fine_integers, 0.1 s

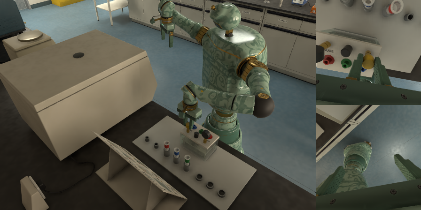R 327 -249 361, 0 0 -100, 0 -100 0, 110. L 436 273 160, 1 0 -100, 42 -91 1, 24. Base. Camera 850 1004 990, -26 -72 -64, -93 36 -3
32655,-24912,36090,-31407,-4,-7,11000,43586,27336,16043,30639,6742,95,2426,0,0,0

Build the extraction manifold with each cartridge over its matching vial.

32828,-24827,36109,-31415,-3,9,11000,43508,27383,15898,30637,6743,-21,3626,-1,-2,-1
